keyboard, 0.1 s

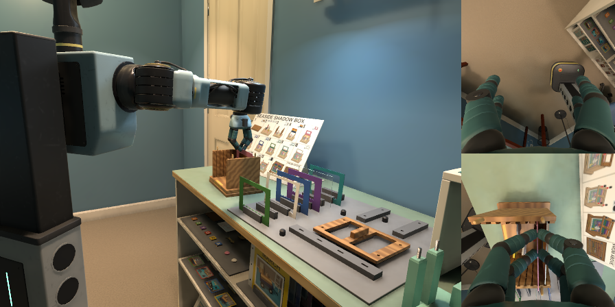R 43 232 1176, 1 100 2, 93 -2 38, 0, tips 19 -7 130, 19 5 131, -19 6 131, -19 -7 130. L -684 70 1224, 0 100 0, 94 0 -34, 112, tips 19 66 131, 19 -66 131, -19 -66 131, -19 66 131. Base. Camera 1203, 0 21 98, 100 -2 0

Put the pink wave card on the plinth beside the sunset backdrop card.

R> thumb 0 -2 1 middle 0 1 0 ring 0 -2 1
